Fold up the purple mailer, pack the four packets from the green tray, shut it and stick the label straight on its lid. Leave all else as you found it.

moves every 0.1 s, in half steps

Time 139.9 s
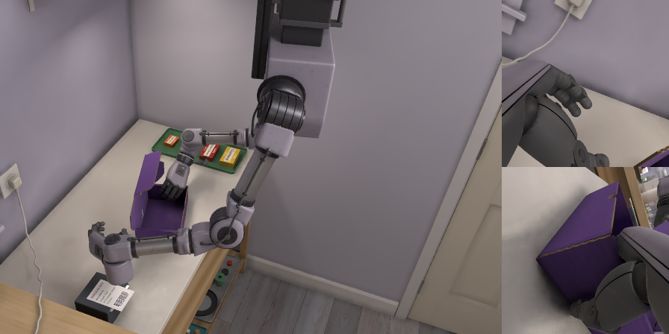C540 R451842608453587487505488401004t515534624i521553624m505553625r489554622l470555609e543773627 L415810534519538591598500479056t515488624i524417625m505417625r486418622l464417610e504763497

hold
hold
L502500512
L503500527500502500500
L504500537500504500500
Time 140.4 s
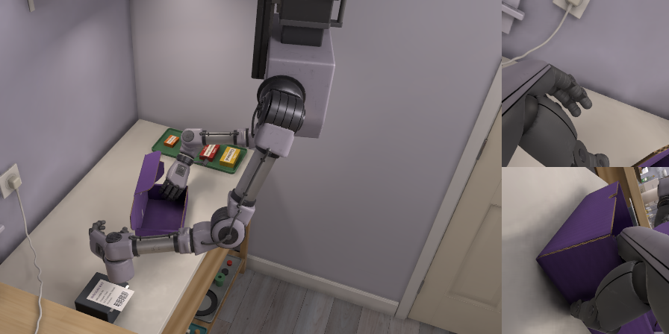C540 R451842608453587487505488401004t515534624i521553624m505553625r489554622l470555609e543773627 L416810536519538591598500479056t515488624i524417625m505417625r486418622l464417610e505764498

L505500534
L515500520
L527500506
L535498497
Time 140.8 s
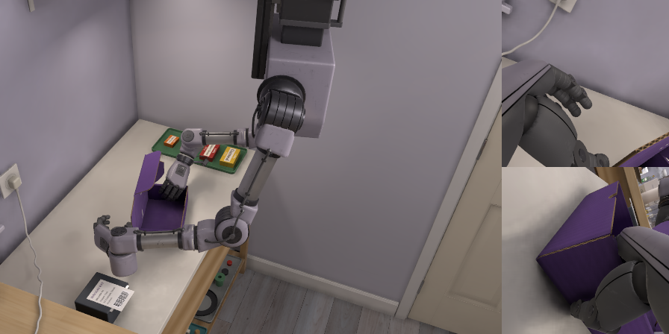C540 R451842608453587487505488401004t515534624i521553624m505553625r489554622l470555609e543773627 L419810541520538590598500478055t515488624i524417625m505417625r486418622l464417610e509766500

L535498499
L537498502
L538500506t500502500
L541500514t500503500
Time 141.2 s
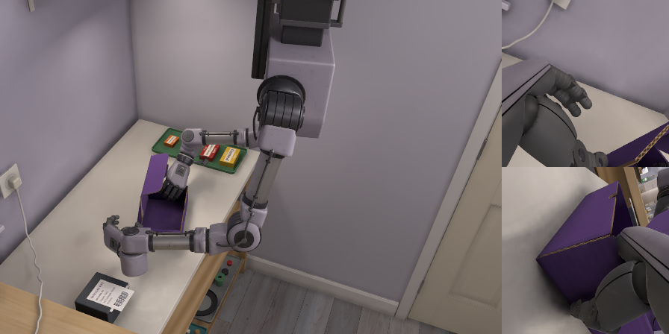C540 R451842608453587487505488401004t515534624i521553624m505553625r489554622l470555609e543773627 L426810541520538590598500478053t515486624i524417625m505417625r486418622l464417610e517767498

L541500520t501504500
L537498530504500499500t501506500
L534498539506500498500t501501500i500502500m500501500r500501500
L524496547508500497500t501498500i499505500m500505500r500505500l501504500
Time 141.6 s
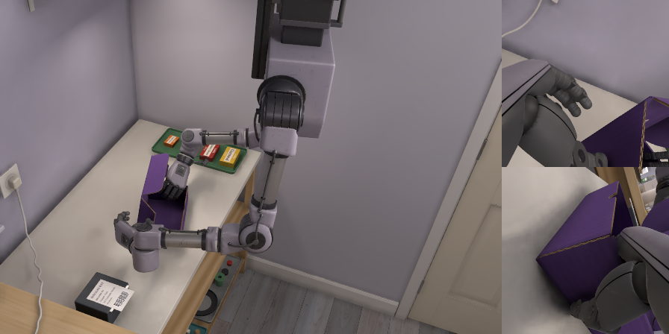C540 R451842608453587487505488401004t515534624i521552624m505553625r489554622l470555609e543773627 L434809547521536591598500478054t514487624i524418625m505417625r486418622l464417610e525769500

L517496551508500497500t501495500i499506500m500506500r501506500l501505500
L506496549508500499500t501493500i499508500m500508500r501508500l502508500
L499496542508500499500t501497500i500505500m500505500l501503500
L495496535508500497500t500498500i500504500m500505500r500505500l501504500
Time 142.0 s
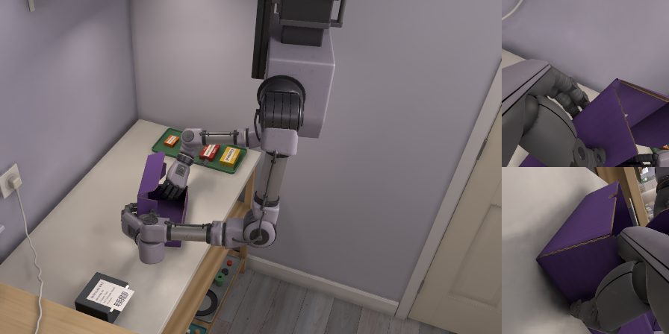C540 R451842608453587487505488401004t515534624i521553624m505553625r489554622l470555609e543773627 L436808557521531593598500478040t515481624i523426625m505425625r487426622l466424610e527771507

L494496532508500497500t500502500i500499500m500501500r500501500l501504500
L496498525508500497500t501495500i500502500m500501500r500501500l501506500
L496498518506500500500t502494500
L495500510504500499500t502492500i500503500
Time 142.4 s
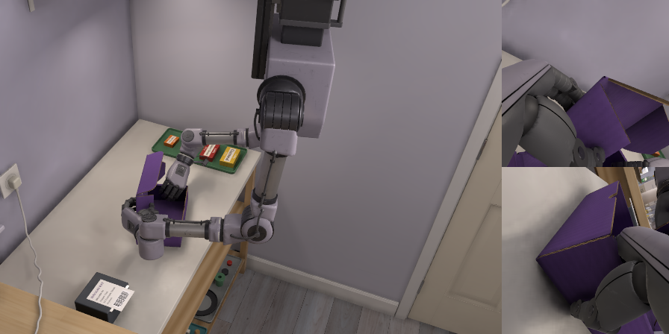C540 R451842608453587487505488401004t515534624i521552624m505553625r489554622l470555609e543773627 L435808562522526594597500478037t514479624i523427625m505426625r487427622l467430610e525772511

L494500506502500499500i500504499m500503499r500501500l500502500
L493500504i500505499m500503499l501503500
L493500504t500496499i500505499m500504499r500501500
L493500504t500494499i500504500m500503500r500501500
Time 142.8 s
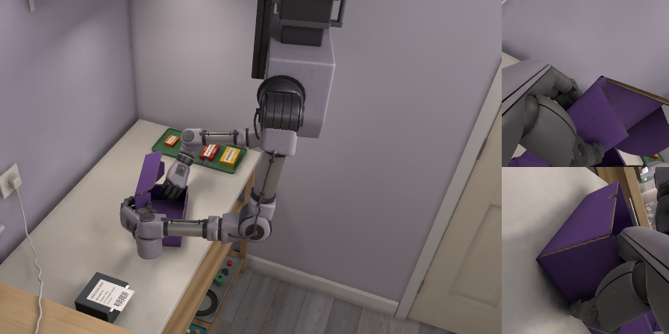C540 R451842608453587487505488401004t515534624i521553624m505553625r489554622l470555609e543773627 L433808563522525594597500478030t515476624i523431624m505430624r487428622l468432610e524772512

L493500504t501493498i500504500m500503500r500501500l500502500
L494500502t501492498i500504500r500501500
L492500503t501491498i500505499m500503500r500502500l500502500
L485500501t500491499i500505499
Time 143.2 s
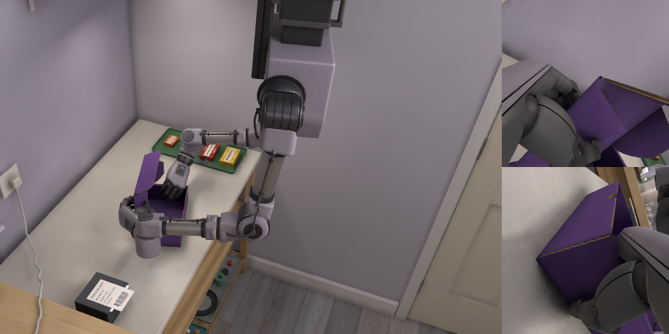C540 R451842608453587487505488401004t515534624i521552624m505553625r489554622l470555609e543773627 L432808564522525594597500478022t515471623i522434625m505433624r487430622l468434610e523772512

L477500501t500491499i500506499m500503500r500502500l500502500
L472500499t500494499l500502500
L472500499t500495499i500505500m500503500r500502500l501503500
L480500498t499495499m500503500l501503500
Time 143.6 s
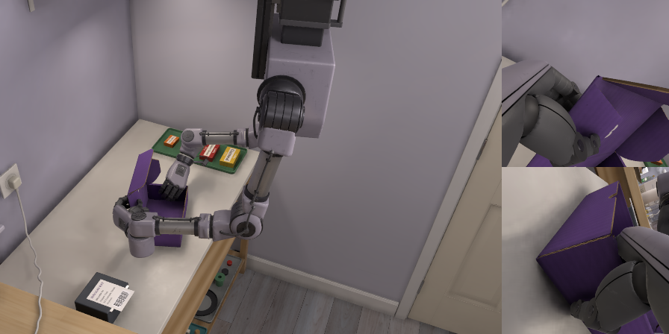C540 R451842608453587487505488401004t515534624i521553624m505553625r489554622l470555609e543773627 L428808564522525594597499478014t516466623i522438624m505436624r487432622l468436610e517771513

Lt499494499i500503500m500503500l501503500
Lt499493498i500503499m500503499r500502500l501503500
Lt501493498i500504499m500503499l501503500
Lt501495499m500502500
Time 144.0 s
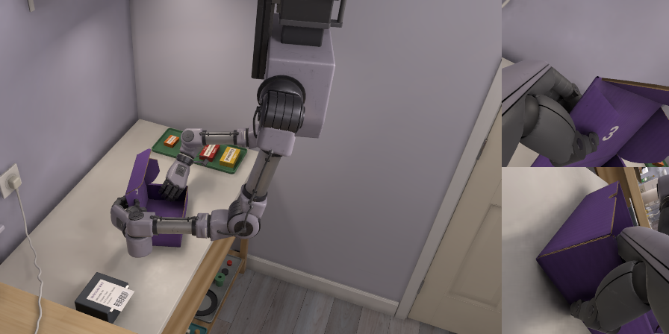C540 R451842608453587487505488401004t515534624i521553624m505553625r489554622l470555609e543773627 L426808564522525594597499478008t515463623i522441624m505440624r488434622l469441610e516771514

L501500497t500498500i500501500m500500501r500499500l500499500
L506500498t500501500i500499500m500498501
L508500499m500497500r500498500l499497500
L508500499498500501500t500501500i500498500m500497500r500498500
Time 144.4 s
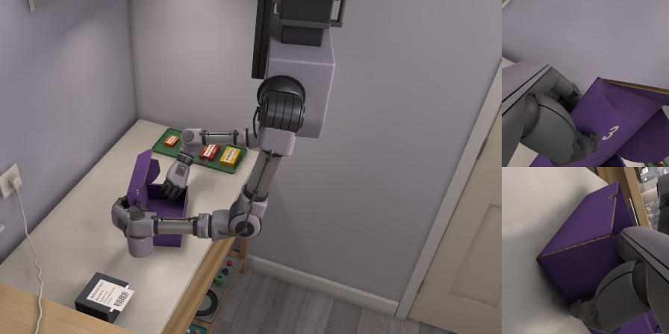C540 R451842608453587487505488401004t515534624i521553624m505553625r489554622l470555609e543773627 L427807564522525594597500478011t515465623i522440624m505439625r487433622l469440610e517771513

L508500497t500501500m500497500r500498500l499497500
L508500497498500501500t500499500m500499500l500499500
L508500493498500501500t500503500i500497500m500497500r500496500l499496500
L509500490496500501500t500509500i501491500m500493500r499493500l498493500
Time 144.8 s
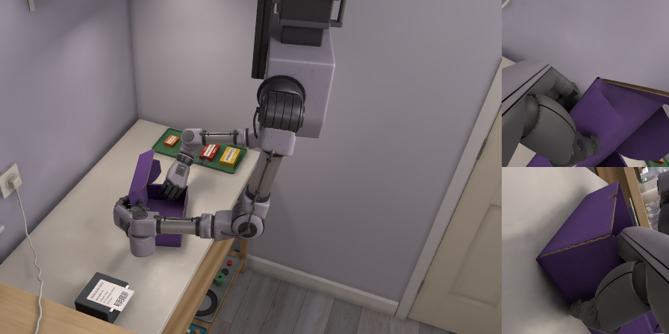C540 R451842608453587487505488401004t515534624i521553624m505553625r489554622l470555609e543773627 L428807563522527594597500478016t515468624i522437625m505436624r487430622l469437610e519771513

L508500487494500502500t500515500i501486500m500489501r499490500l498491500
L508500487t500519500i501485500m500488501r499490500l498489500
L508500487496500499500t500516500i501492501r499494500l498490500
Rt503522492i499490497m500494498 L508500487496500499500t500508500i500501501m500499500r500501500l499496500
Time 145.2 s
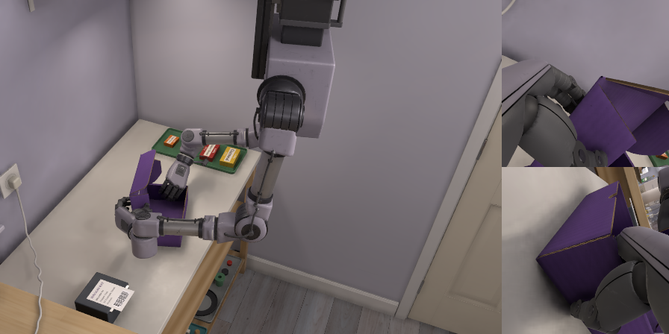C540 R451842608453587487505488401004t515534624i521553624m505553625r489554622l470555609e543773627 L430808561521530593598500478050t515487624i523421625m505423625r486419622l466424610e522771511

R501528504t501509498i500496499m500498499r500499500 L504498482496500501500t500506500i500501501m500498500r500501500l499497500
R501524504t500499500i500501500m500501500r500501500l500501500 L502498476496500501500t500506500i500497500m500495500r500496500l499495500
R501522504 L502498474t500502500i501495500r500495500
R501518504i500502500m500501500r500501500 L502498476498500501500t500497501r500497500
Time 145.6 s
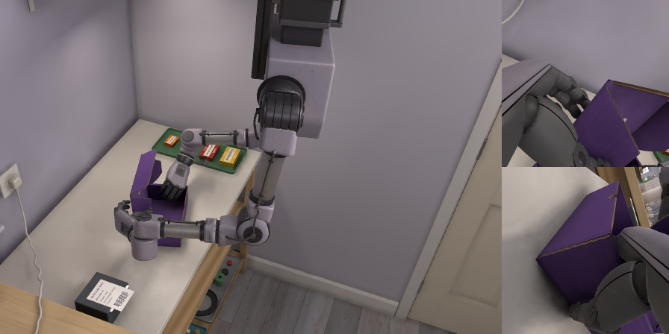C540 R450843607453587487505488401007t515531624i521552623m505554625r489554622l470556609e543773627 L431807556521533592598500478060t515494624i524419626m505419625r486417622l465418610e523771507

R501514504t500500499m500501500r500502500l500502500 L502498474498500501500t500495501r500501500
R501510504t500498500i500504501m500503500r500503500l499503500 L499498473496500501500r500501500
R501506504t500494500i501510502m500508500r499508500l499506500 L497498467t500498500
R501502504t500492500i502517502m500513500r499508500l498511500 L492498458496500501500
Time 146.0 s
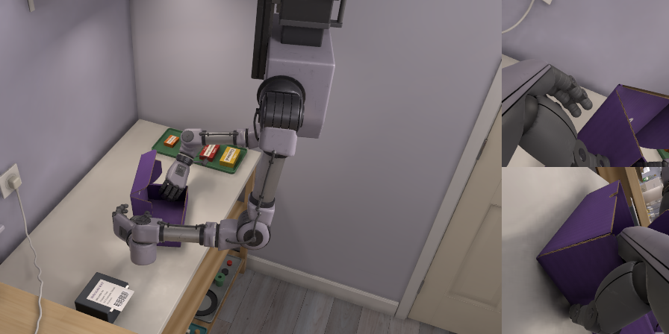C540 R450843608453588488504488401012t515529624i521555623m505558625r488558622l469559609e542773627 L430807550521535592598500478056t515490625i524418626m505418625r486417622l465418610e523770503

R503498501t500492500i502521502m500513500r499509500 L488496445494500500500
R504496499t500496500i502519501r499509500l498508500 L483494438494500500500
R506484498498502501500t500499501i501507501 L487496456
R513472500496504501500i500497500
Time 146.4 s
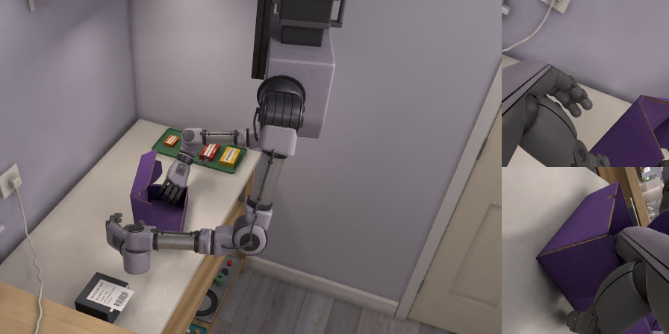C540 R451842608454588488504489401036t514522624i523576625m505570625r487568622l467569609e544773627 L428806540521538590598499478056t515489625i524418626m505418625r486417622l465418610e520767495

R520464502496504501500i499494500l500501500
R523462501496504499500
R525454498494502500500i500498500
R527446499494500500500
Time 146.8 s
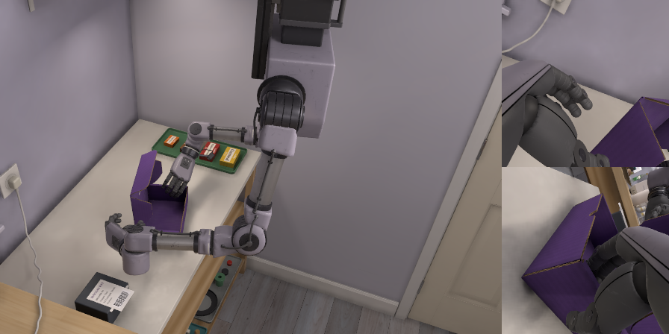C540 R455834608453587487501486401033t514523625i523571625m505570625r487571622l467571609e551772626 L428805539521538590598499478056t515489625i524418626m505418625r486417622l465418610e519767495

R532444502494498500500
R530448501494496500500
R519464500
hold
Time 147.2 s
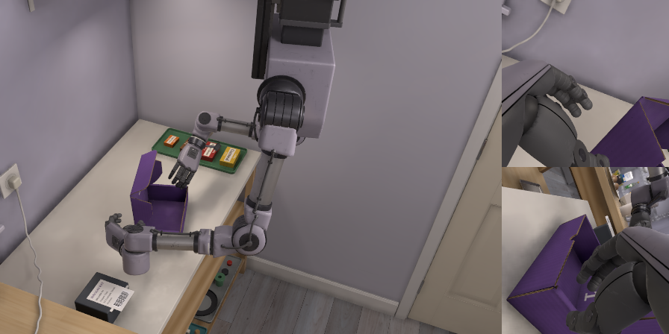C540 R461822608453586482503481402033t514523625i523571625m505570625r487571622l467571609e558771626 L428806539521538590598499478056t515489625i524418626m505418625r486417622l465418610e519767495

R500500500
hold
hold
R500500500
L500502500
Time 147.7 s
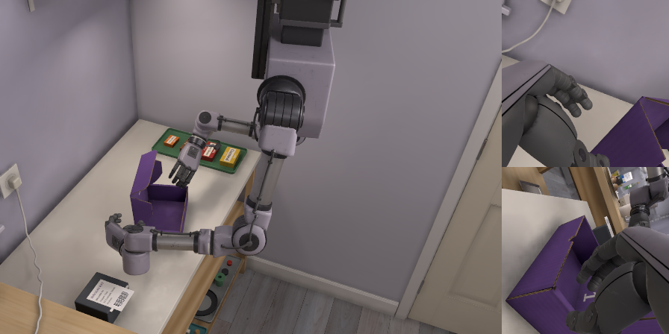C540 R461822608453586482503481402033t514523625i523571625m505570625r487571622l467571609e558771626 L428806539521538590598499478056t515489625i524418626m505418625r486417622l465418610e519767495

hold
L501502502
hold
hold
hold
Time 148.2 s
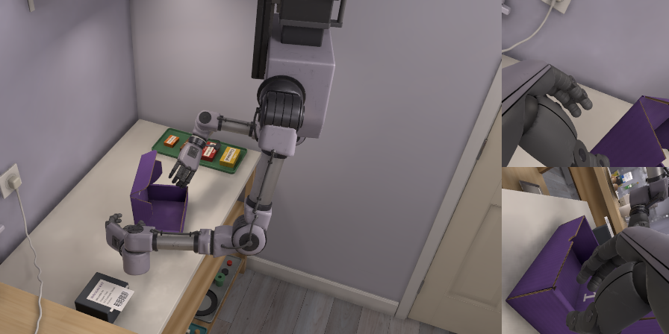C540 R461822608453586482503481402033t514523625i523571625m505570625r487571622l467571609e558771626 L428806540521538590598499478056t515489625i524418626m505418625r486417622l465418610e519767495

R514492535499524496500 L520498496480504511500
R527482573499548492500 L539494491460508520500
R540478594501560489500 L552494493449510525500
R534478596501562489500 L550492492449510525500
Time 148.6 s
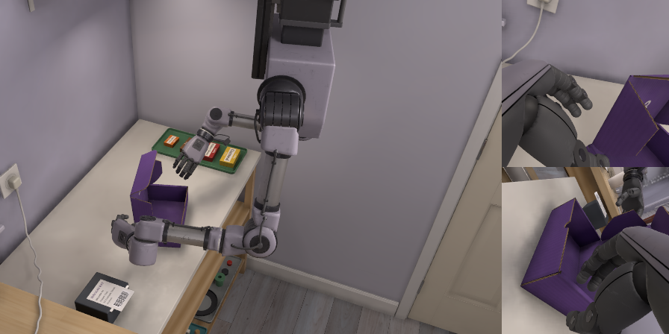C540 R466819620454589494476481405033t514523625i523571625m505570625r487571622l467571609e569768634 L434806538519560578596505473056t515489625i524418626m505418625r486417622l465418610e529767494

R529478592499560492500 L546492491451510525500
R532476595501560491500 L548494492449510525500
R534476594501560489500 L551496495449510525500
R529478587501556491500 L547496495455510522500
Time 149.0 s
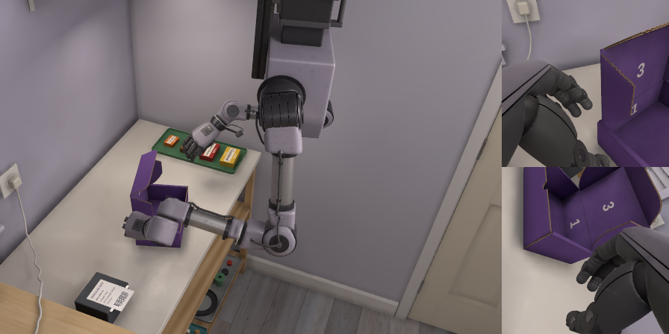C540 R473814640463592511438484423033t514523625i523571625m505570625r487571622l467571609e583761644 L444805535509586551593511464056t515489625i524418626m505418625r486417622l465418610e542769498

R517486556501536496500 L528498495471506514500
R505494521502516499500
hold
hold
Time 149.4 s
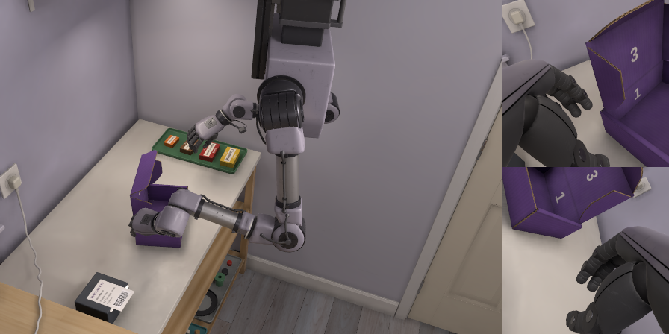C540 R475812647467593517426486435033t514523625i523571625m505570625r487571622l467571609e587758646 L447805534505592539591512460056t515489625i524418626m505418625r486417622l465418610e547769502

L501500502
hold
R499502498
hold
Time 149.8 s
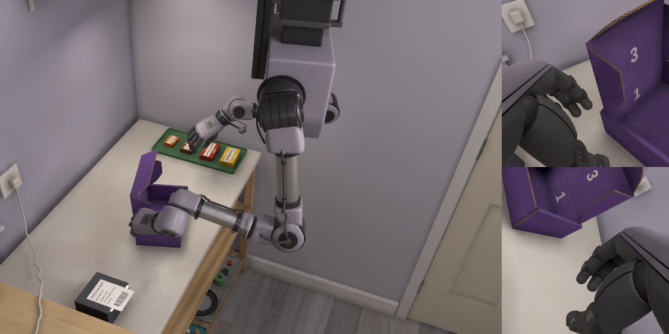C540 R475812647467593518426486435033t514523625i523571625m505570625r487571622l467571609e587759645 L447805534505592539591512460056t515489625i524418626m505418625r486417622l465418610e547769502

hold
hold
B500503499
B500512495
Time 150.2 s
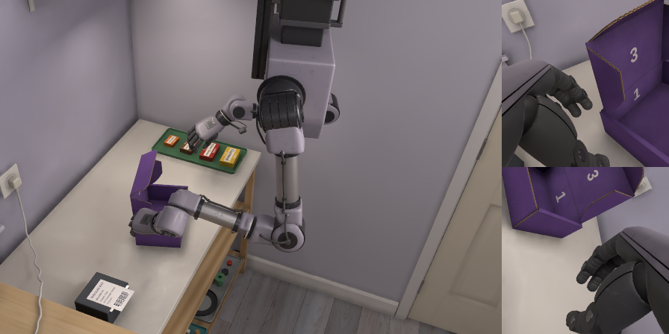C540 R475812647467593518426486435033t514523625i523571625m505570625r487571622l467571609e587759645 L447805534505592539591512460056t515489625i524418626m505418625r486417622l465418610e547769502

B501526490
B502539485
B503550481
B504559478
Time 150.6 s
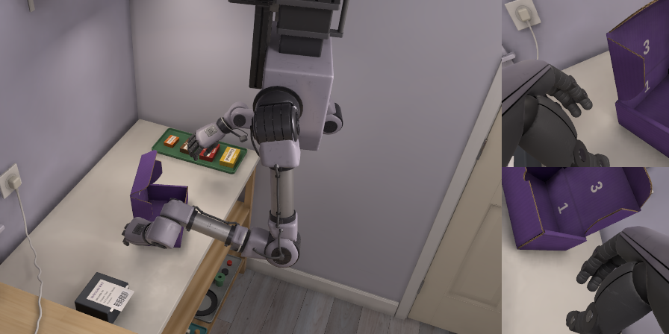C540 R477812633468593519423486438033t514523625i523571625m505570625r487571622l467571609e588759629 L443805522507592539589512456056t515489625i524418626m505418625r486417622l465418610e542769488

B504565476
B504566475
B504563476
R501500502 B503558477
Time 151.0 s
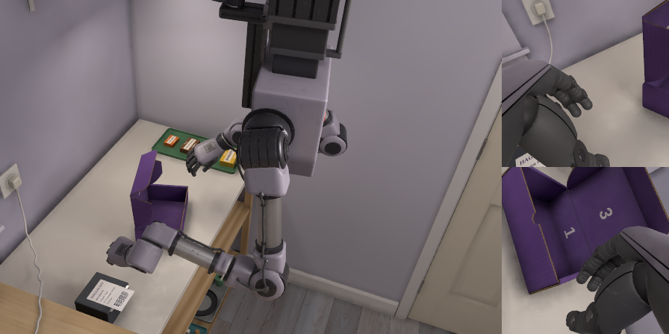C540 R477813611469593522419486444033t514523625i523571625m505570625r487571622l467571609e588759600 L436805502510592538585512449056t515489625i524418626m505418625r486417622l465418610e532769462

B503551480
B502541484
B502527490
B501513495
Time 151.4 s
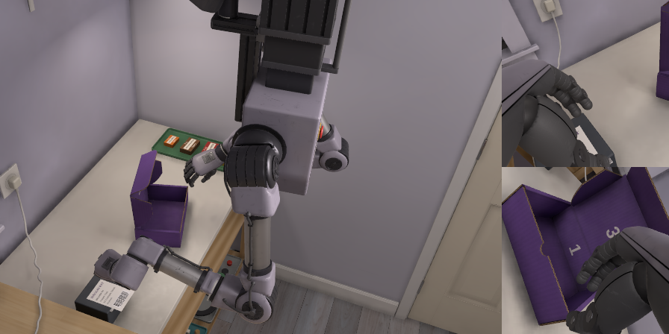C540 R477813598470593523416486447033t514523625i523571625m505570625r487571622l467571609e587759580 L431805491511592538583512446056t515489625i524418626m505418625r486417622l465418610e525769445

hold
hold
hold
hold
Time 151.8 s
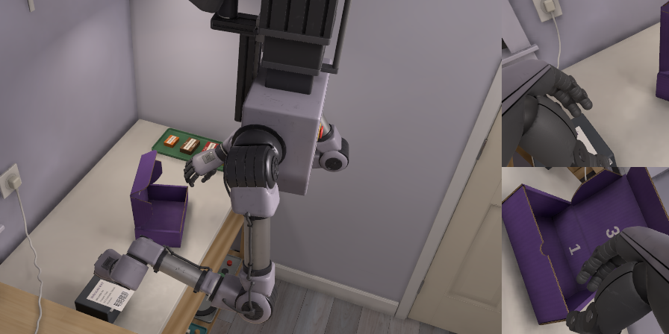C540 R477813599470593523416486447033t514523625i523571625m505570625r487571622l467571609e586759579 L431805491511592538583512446056t515489625i524418626m505418625r486417622l465418610e525769444

hold
hold
R514506548505512490500t501498499i500502500m500502500r500502500l499503500
R527512594510524480500t501495499i501506500m500506500r499506500l499506500
R535514623512530479500t500491499i501509500m500509500r499509500l498509500
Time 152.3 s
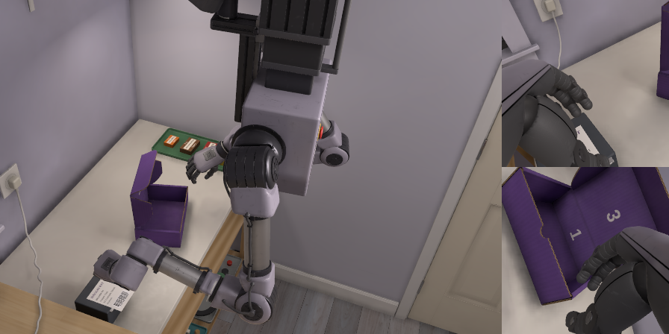C540 R480814608479594528412494454037t515521624i523573625m505573625r487573622l466574609e588757588 L431805491511592538583512446056t515489625i524418626m505418625r486417622l465418610e524769444

R534514619509530484500t500489500i501510500m500511500r499511500
R539516622508532487500t500489500i501510500m500511500r499511500l498509500
R540516624508532491500t500489500i501511500m500511500r499511500l498510500
R541516621506534494500t500492500
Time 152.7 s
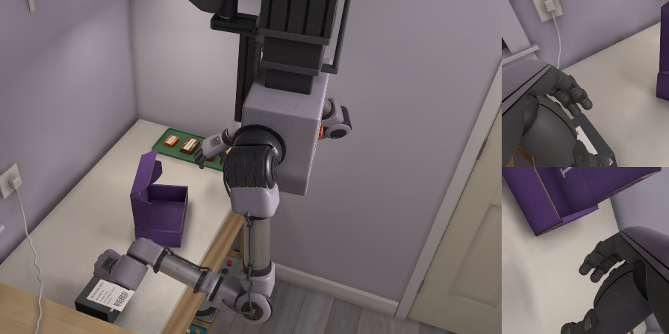C540 R488817633495593535404504474063t515508624i524586625m505587625r486587622l464586609e590747612 L431805491511592538583512446056t515489625i524418626m505418625r486417622l465418610e524769444

R542516619505536496500
R544516618502540499500l500501500
R544518618499546504500l500501500
R546518613494554508500
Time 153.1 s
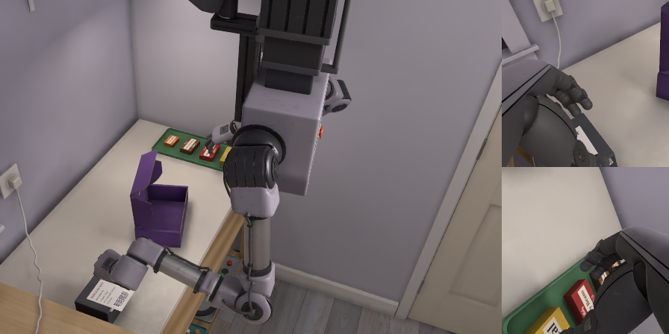C540 R498820657506593536400505503072t515503624i524590625m505590625r485590622l463590609e588734630 L431805491511592538583512446056t515489625i524418626m505418625r486417622l465418610e524769444

R541514596491554511500
R529508560495538510500
hold
R502502499
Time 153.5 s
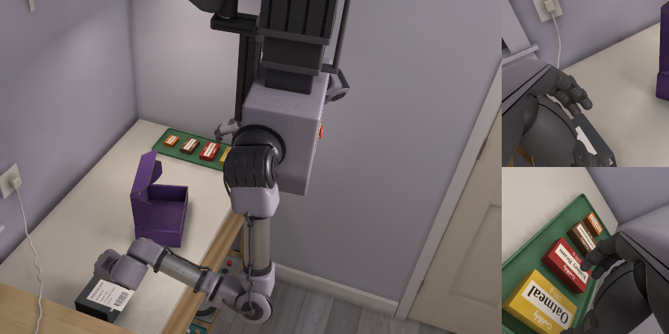C540 R504822670509595530404500528072t515503624i524590625m505590625r485590622l463590609e587729635 L431805491511592538583512446056t515489625i524418626m505418625r486417622l465418610e524769444

R499502498500500500500
hold
hold
R499534496
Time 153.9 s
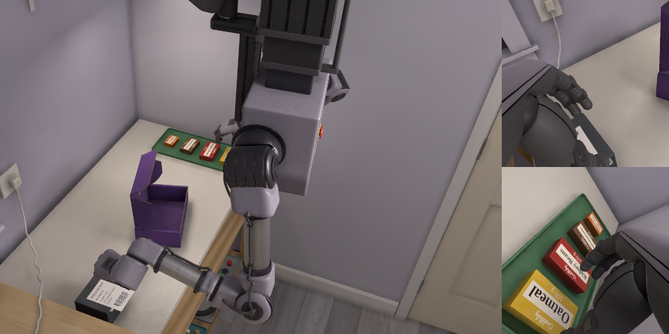C540 R504823670509595530404500528072t515503624i524590625m505590625r485590622l463590609e587729635 L431805491511592538583512446056t515489625i524418626m505418625r486417622l465418610e524769444

R498566494
R496574489
R494560494
R492548503
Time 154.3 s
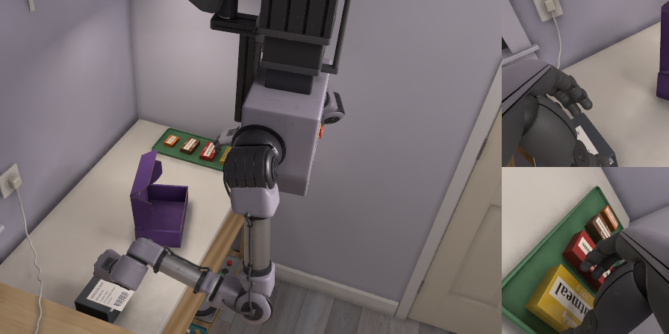C540 R503836669509595530404500528072t515503624i524590625m505590625r485590622l463590609e584745622 L431805491511592538583512446056t515489625i524418626m505418625r486417622l465418610e525769444

R492540501
R496524499
hold
hold
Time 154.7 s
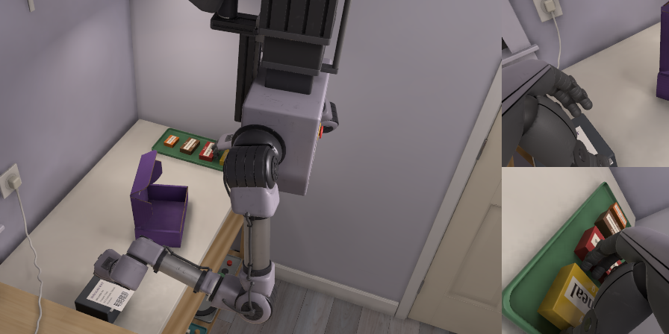C540 R502841669508595530404499528072t515504624i524590625m505590625r485590622l463590609e581750618 L431805491511592538583512446056t515489625i524418626m505418625r486417622l465418610e525769444

Rt500503500i500497500m500498500r500498500l500498501
Rt500506500i499494500m500495500r500495500l501495501
Rt500506500i499494500
Rt500506500i499494500m500495500r500495500l501495500
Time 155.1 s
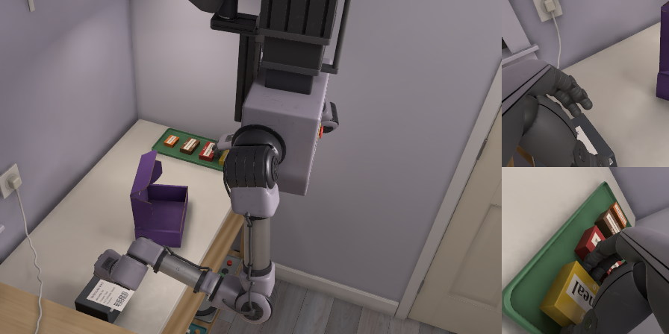C540 R502841669508595530404499528063t515508624i524585625m505587625r486586622l464586610e581750618 L431805491511592538583512446056t515489625i524418626m505418625r486417622l465418610e524769444

Rt500505500i499494500m500495500r500495500l501496500
Rt500505500i499495500m500495500r500495500l501496500
Rt500499500i500500501m500495500r500495500l501496500
Rt500499500m500495500r500495500
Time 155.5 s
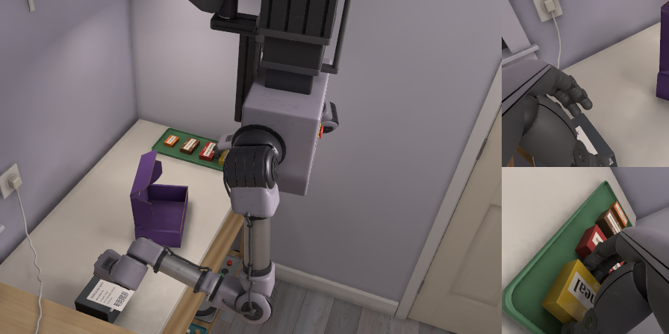C540 R502841669508595530404500528056t515510624i524581625m505581625r486581622l465580610e581750618 L431805491511592538583512446056t515489625i524418626m505418625r486417622l465418610e524769444

Rt500502500i500499500m500501500r500495500l501496500
Rt500509500i500496499m500501500r500497500
Rt500513499i500494499m500499500
Rt500513499i500494499
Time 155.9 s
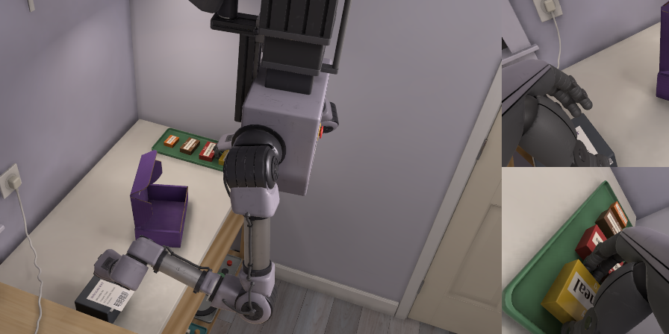C540 R502841669509595530404500528054t515512624i524580625m505581625r486579622l466576610e581750618 L431805491511592538583512446056t515489625i524418626m505418625r486417622l465418610e524769444

Rt500513499i499493500m500497500
Rl500499500
hold
Rt501512499
hold
R500496500
R500482500
R500468500
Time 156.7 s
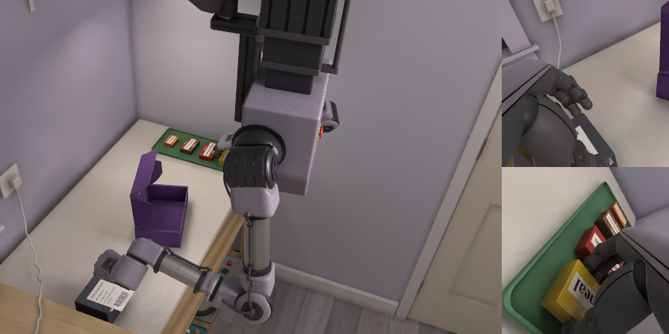C540 R502841669508595530404500528053t515512624i523580626m505580625r486579622l466576610e581749619 L431805491511592538583512446056t515489625i524418626m505418625r486417622l465418610e524769444

R501460502
R497456497500496500500
R489460474503474497500
R482464447505450496500
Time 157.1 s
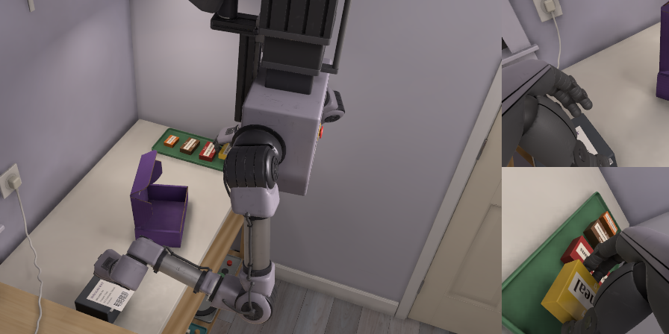C540 R502833668508595530403500526054t515512624i523580626m505580625r486579622l466576610e585742624 L431805491511592538583512446056t515489625i524418626m505418625r486417622l465418610e524769444

R474470422504438494500
R468470412504436494500
R460470400503434495500
R458472394501436496500
